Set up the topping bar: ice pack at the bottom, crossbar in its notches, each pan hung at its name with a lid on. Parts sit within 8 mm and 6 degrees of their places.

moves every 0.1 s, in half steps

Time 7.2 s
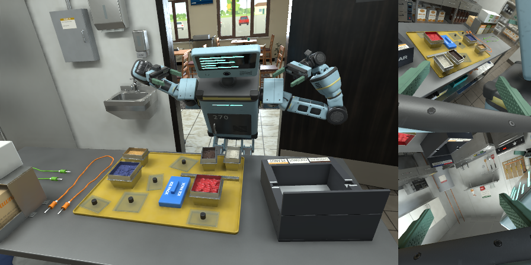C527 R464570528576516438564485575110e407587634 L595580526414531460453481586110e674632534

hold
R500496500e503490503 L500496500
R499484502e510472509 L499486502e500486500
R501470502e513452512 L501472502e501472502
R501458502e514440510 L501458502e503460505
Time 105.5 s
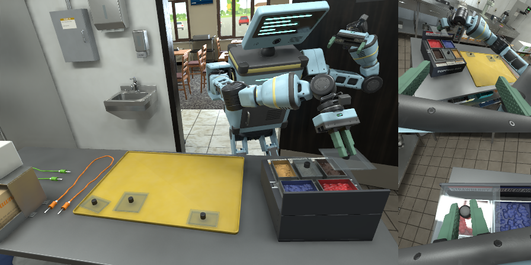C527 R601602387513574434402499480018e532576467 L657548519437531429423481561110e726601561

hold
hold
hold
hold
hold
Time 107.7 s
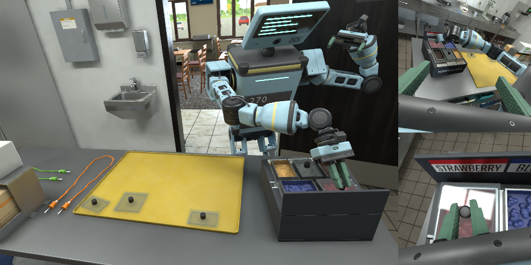C527 R601628387514576437403499478019e531590466 L657548519437531429422481560110e725601561

R503496503513500499500
R499502502504500499500
R499506502
R498512499
R500512500
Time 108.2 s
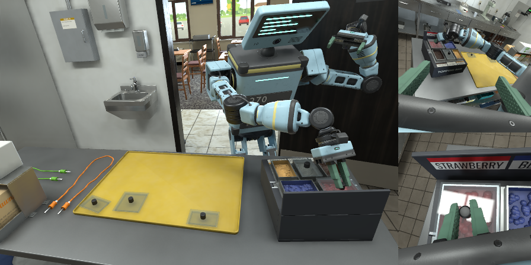C527 R602629387515579441403501478018e532590466 L657548519437531429422481560110e725601561

R500510500
hold
hold
R500506500502500501514
hold
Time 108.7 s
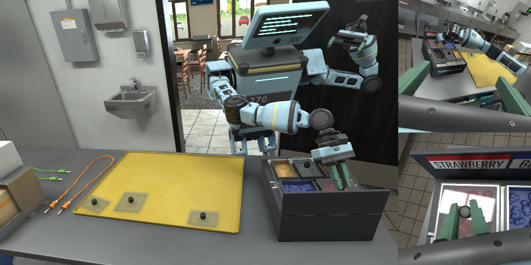C527 R601630387514579441403501478025e532590466 L657548519437531429422481560110e725601561

hold
hold
R500494500
R502472501
R496450501
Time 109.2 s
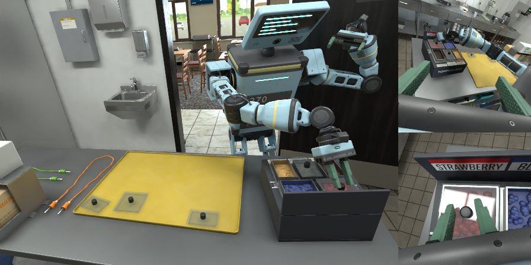C527 R602626387514579441403501478032e532589466 L657548519437531429422481560110e725601561

R469440506
R438444508498502499503
R412466511498506499500
R401492514500508500500
R397508513500510500500
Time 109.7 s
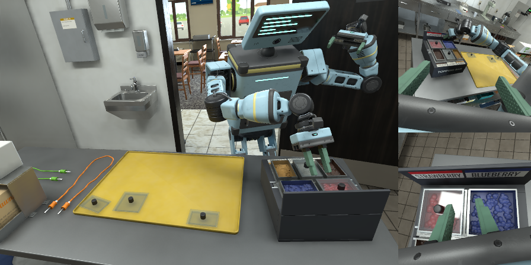C527 R584617390512579440402501481035e514585465 L657548519437531429423481560110e725601561

R397514513498512501505
R396520515498514501500
R398522516500512500503
R399524514500512500500
R399524514498512501500e421506532
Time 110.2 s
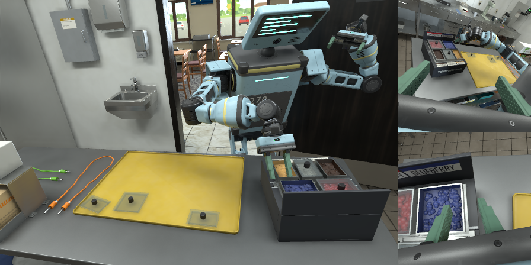C527 R553623394504578437400500494043e489589471 L657548519437531429423481560110e725601561

R398524516498512501500
R398524516498512499500
R399526514500512500500
R399526514499512502500
R401528514498512501500
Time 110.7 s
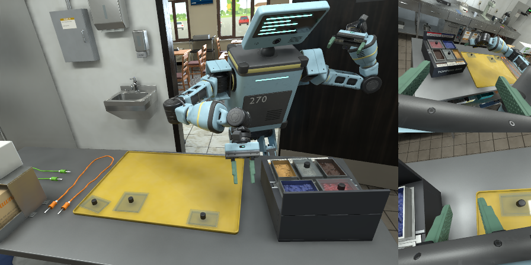C527 R525630399496576436400500505043e470592482 L657548519437531429423481560110e725601561

R401530514498514501500
R401532514498514501500e447498548
R403538513498512499500
R408546512500510500500
R418552513499508502500
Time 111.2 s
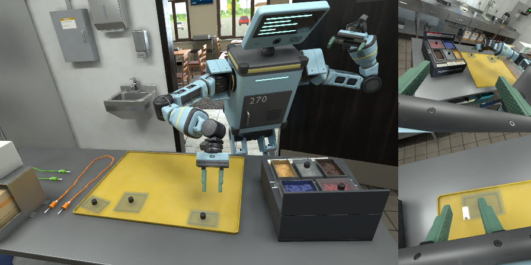C527 R499640403489575435401499516043e456593495 L657548519437531429422481560110e725601561

R444552509
R470546504500502500500
R487528501
hold
hold
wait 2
